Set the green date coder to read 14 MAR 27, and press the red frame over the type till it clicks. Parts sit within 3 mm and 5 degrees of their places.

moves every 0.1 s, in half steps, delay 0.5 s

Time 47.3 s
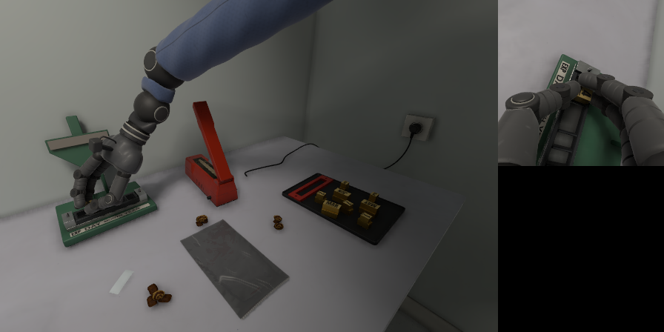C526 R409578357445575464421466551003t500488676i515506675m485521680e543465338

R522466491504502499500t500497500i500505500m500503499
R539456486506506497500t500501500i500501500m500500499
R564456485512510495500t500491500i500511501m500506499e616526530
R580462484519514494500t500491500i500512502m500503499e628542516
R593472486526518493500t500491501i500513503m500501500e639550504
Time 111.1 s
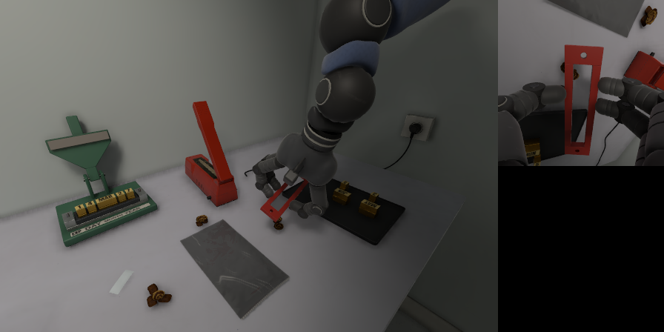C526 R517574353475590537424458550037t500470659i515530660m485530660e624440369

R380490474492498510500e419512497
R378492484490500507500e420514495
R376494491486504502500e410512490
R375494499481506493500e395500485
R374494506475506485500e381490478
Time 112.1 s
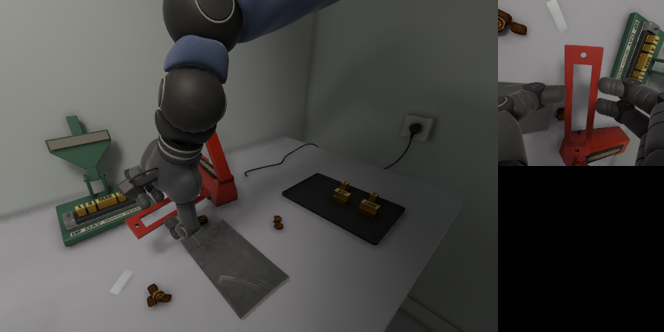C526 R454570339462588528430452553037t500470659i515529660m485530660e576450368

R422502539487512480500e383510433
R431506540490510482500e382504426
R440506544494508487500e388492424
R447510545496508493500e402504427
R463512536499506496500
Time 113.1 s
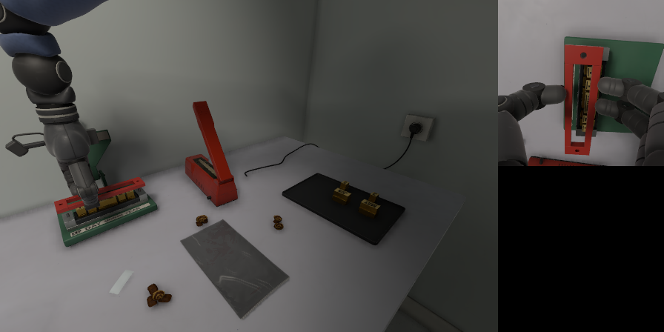C526 R409574357499600499434500575037t500470659i515529660m485530660e512448339

hold
hold
hold
R503498497
hold
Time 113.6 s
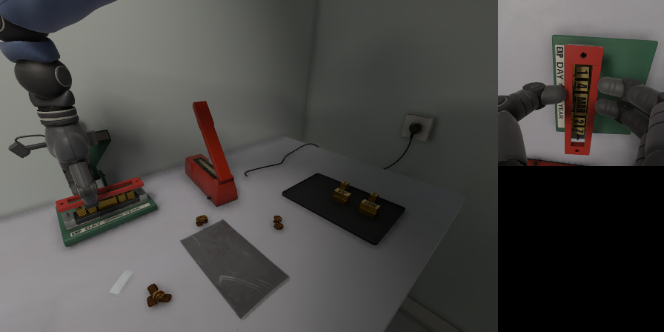C526 R408575360500600499434500575037t500470659i515529660m485530660e507450335

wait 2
R501500499
R501504499501500499500
R504508499500500497500
R506510500500500497500
R506512503500500497500
R504512502
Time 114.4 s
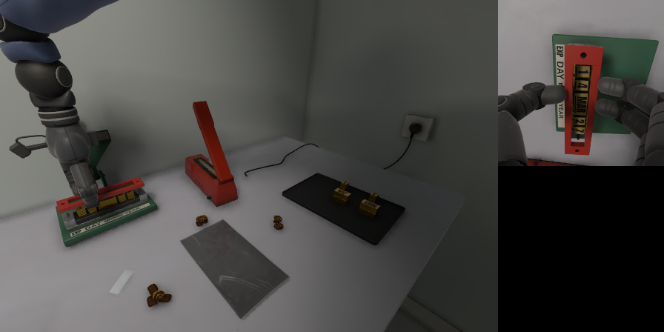C526 R408575360500600500434500575037t500470659i515529660m485530660e508450335

R503510497
R503510497501500499500
R501512499
R501516499
R502518496
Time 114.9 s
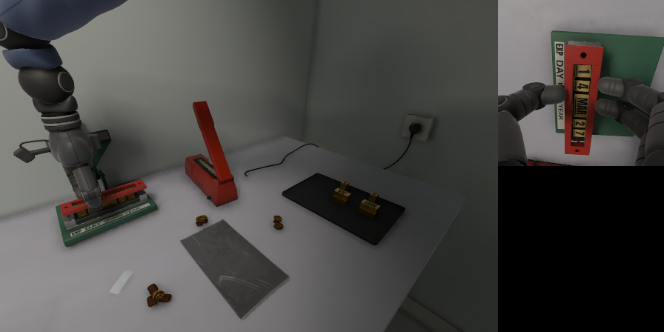C526 R409578360502600500434501575037t500470659i515529660m485530660e506452334

R502518496
hold
hold
hold
R501510499
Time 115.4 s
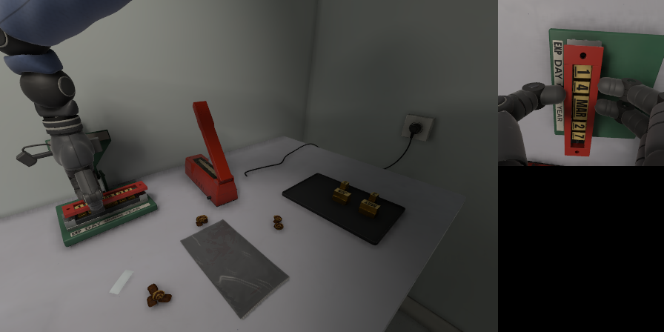C526 R409580361502600500434501575037t500470658i515529659m485529659e505454332

R500506497499500499500
R500500497
R499496496499500499500
R497496494
R496498493
R496502493
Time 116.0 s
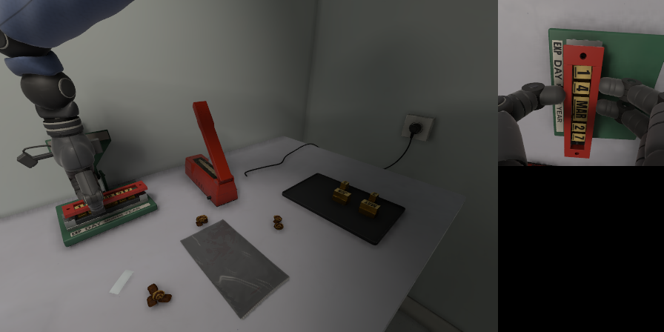C526 R409581361502600500434502575037t500470657i515529659m485529659e505455332

R496506493
R497510494
R500514494
R500514494
R499516496
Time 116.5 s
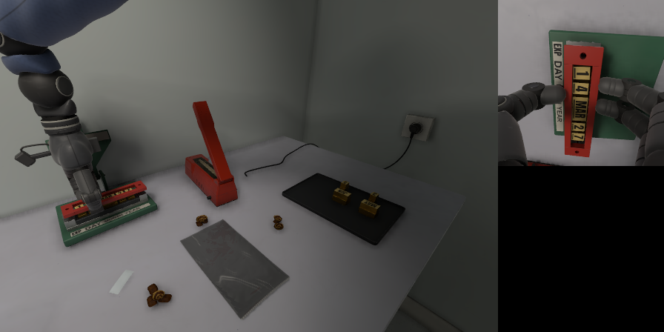C526 R408580360503600499434503575037t500470658i515529660m485529659e504454331

hold
hold
R500510494
hold
hold
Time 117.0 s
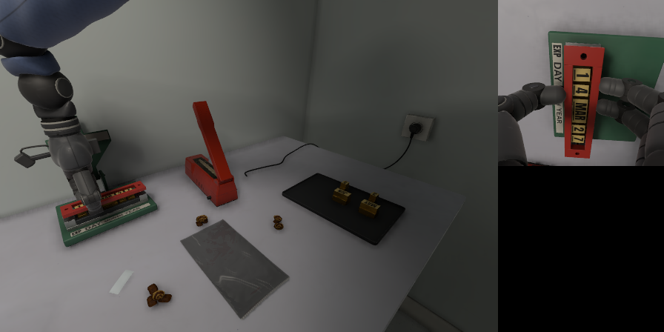C526 R408581360503600499434503575037t500470657i515529659m485530659e503455330

R500508494
R500504494
R500500494
R500496494501500501500
R500494494
R500494494
hold
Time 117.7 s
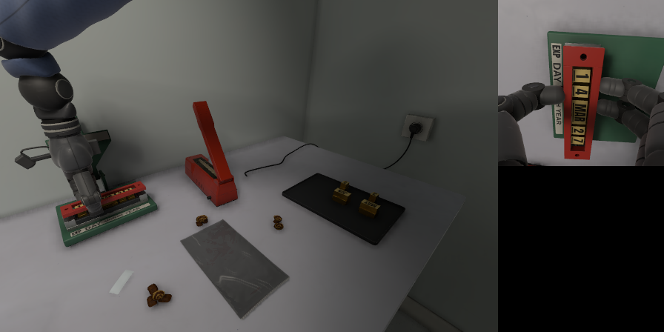C526 R408581360503600499434503575037t500470657i515529659m485530659e503456329

hold
hold
hold
R501500499501500499500
R501502499
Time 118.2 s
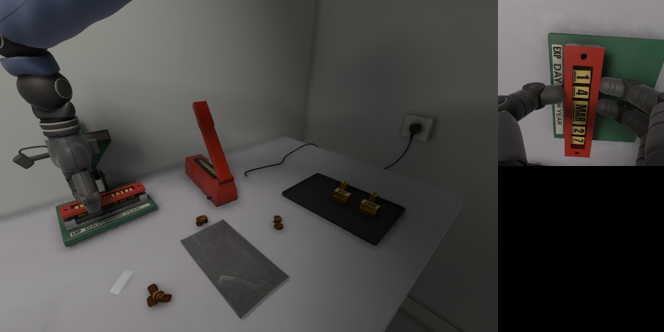C526 R408581360502600500434502575038t500470659i515530660m485530660e504455331

R502504496
R503506497
R501506499
R501504499
hold
hold
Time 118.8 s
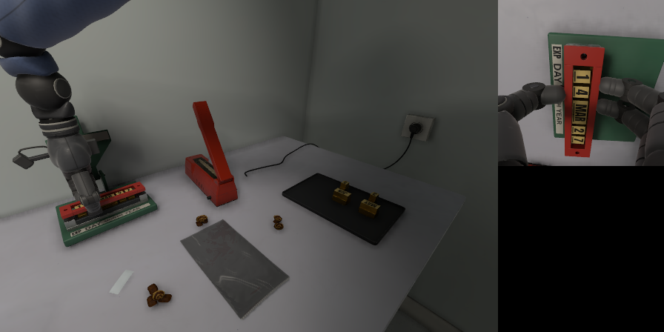C526 R408581360503600500434502575038t500470659i515530660m485530660e503455330

hold
R501500499t500511495i500491497m500491497
R501504499t500518491i500485494m500485494
R501506499t500522489i500482493m500482493
R501510499
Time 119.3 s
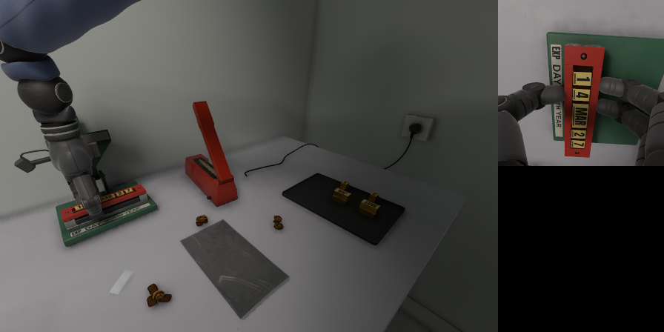C526 R408583360503600500434502575038t500470659i515530660m485530660e503456330

R501514499t500521490
R501518499
R503522497
R503526497
R503530497
R503532497
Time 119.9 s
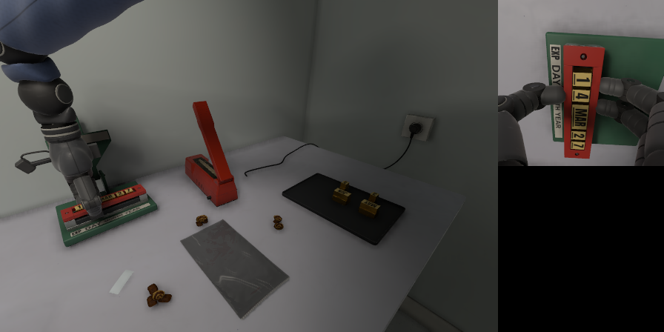C526 R408583360503600500434502575036t500471657i515528659m485529659e503457329

R503534497t500521493
R503536497
hold
hold
R503538497
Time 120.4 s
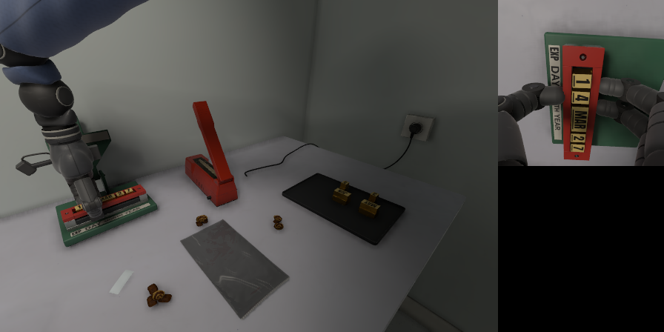C526 R408584360502600501434501575035t500470656i515528658m485528657e502458328

R503542497
hold
hold
R504536496e488520487
R504532496e491514490
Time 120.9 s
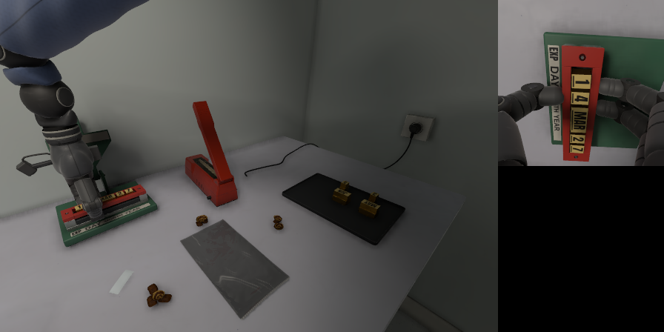C526 R408584360502600501434501575035t500470655i515527657m485527657e502459327

R504524496e493512493
R504514496e497512497
R504506496e496508498
R504500496
R503496497
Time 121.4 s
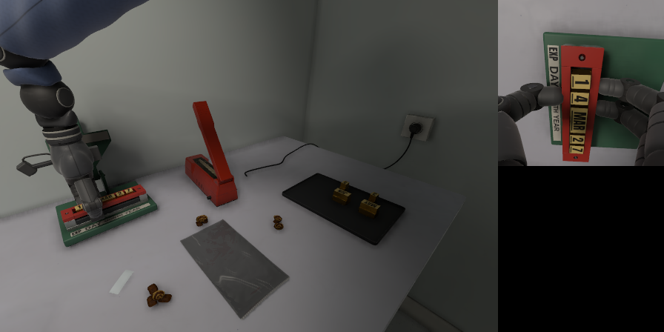C526 R408585360502600500434501575036t500469654i515527656m485527656e501459327

R503494497
hold
hold
hold
R501496499t500518492i500486494m500486494
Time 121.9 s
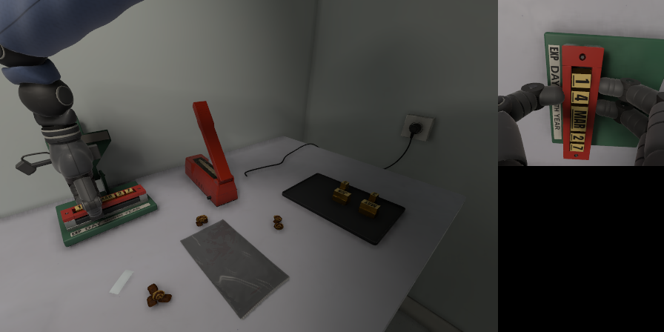C526 R408584360503600501434501575035t500470656i515528658m485528658e502457329

R501494499t500515494i500489496m500489496
Rt500511496i500492497m500492497
R503494497t500508497i500494498m500494498
Rt500507497i500495498m500495498
Rt500506498i500496498m500496498
Rt500504499i500497499m500497499
Rt500501500i500499500m500499500
R501496499t500499500i500501500m500501500
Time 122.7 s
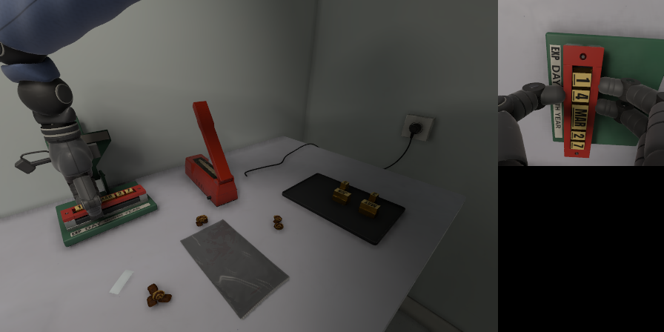C526 R408583360503600500434502575036t500470658i515528660m485528659e503456330

Rt500498500i500502500m500502500
Rt500497499i500503499m500503499
Rt500496499i500504500m500504500
Rt500496501
Rm500502501
R502496496t500499501
R502490496
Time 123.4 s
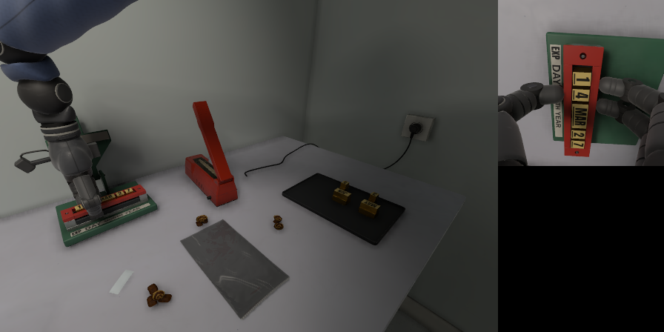C526 R408583360503600500434502575041t500467659i515531660m485531660e503456330

R503480497
R503464497
R503448497
R503434494
R506424492
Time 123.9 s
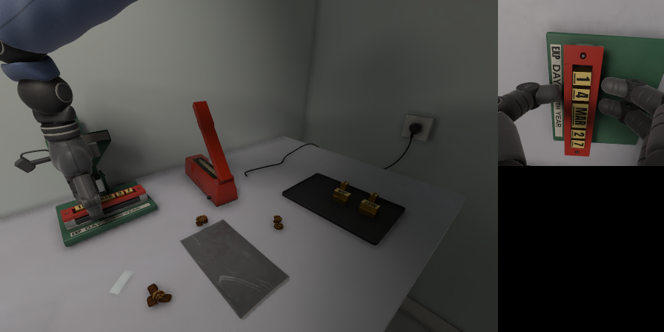C526 R408582360503600500434502575049t500463659i515534660m485535661e503456330

R509420489e508450515
R509422489e506450513
R506440489
R506462492
R502478496
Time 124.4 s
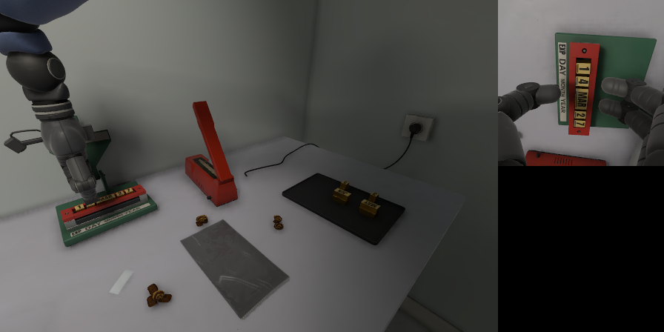C526 R409570359503600501434501575049t500463659i515534660m485535661e506449334

hold
hold
hold
hold
hold
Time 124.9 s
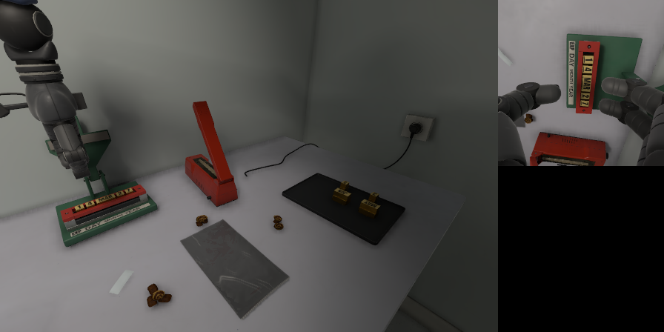C526 R410555358503600501434501575049t500463659i515534660m485535661e511437339

hold
hold
hold
hold
hold
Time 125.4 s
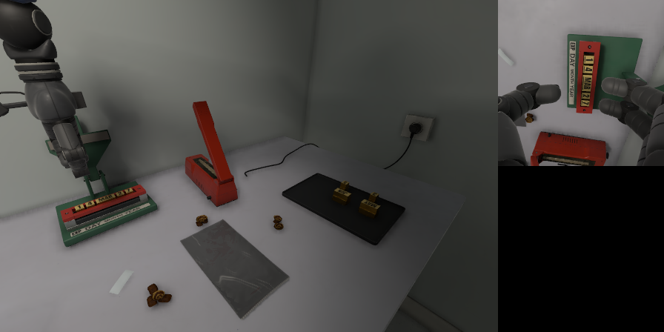C526 R410555357503600500434502575049t500463659i515534660m485535661e511437339

hold
hold
hold
hold
hold
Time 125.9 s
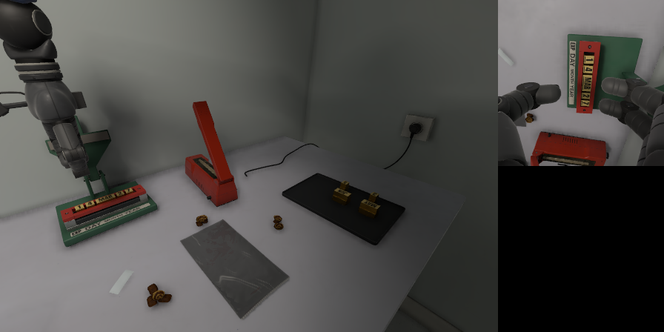C526 R410555357503600500434502575049t500463659i515534660m485535661e511437339

done
